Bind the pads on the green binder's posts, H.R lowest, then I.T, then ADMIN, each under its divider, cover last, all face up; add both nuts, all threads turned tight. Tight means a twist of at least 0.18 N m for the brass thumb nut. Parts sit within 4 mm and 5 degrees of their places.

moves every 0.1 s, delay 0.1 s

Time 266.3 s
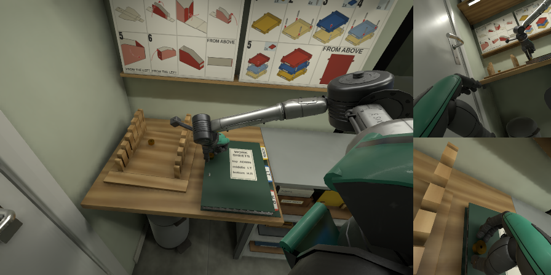C540 R507624371500600500528500596030t515524624i524569625m506569625r490540566l479539559e576540328 L431645236527559576518574436096t515512623i521394624m504394625r487393622l472396602e470586143 E462536

R500500501500441500500
R501500501500443501500
R501500501500451501500
R501499502500459501500
R500499502500465501500
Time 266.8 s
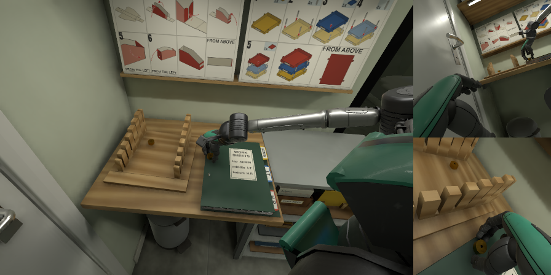C540 R507624371501600500446501584030t515524624i524569625m506569625r490540566l479539559e590540318 L430645236527559576518574436096t515512623i521394624m504394625r487393622l472396602e470586143 E462536

R500499502500476501500
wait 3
R500500500500500500500
Rt500502500
Rt500503499
R499501501t501509498i500497499m500497499r500500498l500500499
Rt500503500i500498500m500497500r500501500l500499500
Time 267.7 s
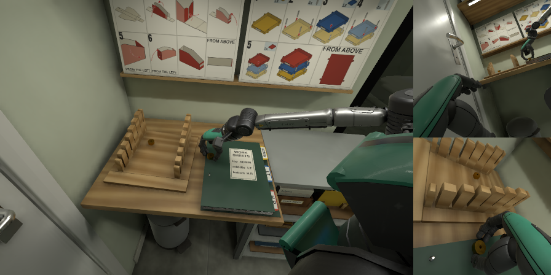C540 R507624371500600500425500566028t515526624i524569625m506569625r490540566l479539559e592540316 L431645236527559576518574436096t515512623i521394624m504394625r487393622l472396602e470586143 E462536

Rt500498501i500493501m500496501r500500501
Ri500493501m500497501r500500501l500500501
Ri500496500m500496500
Rt500502500
Rt501510498i499496499m500497499r500500499l501500499
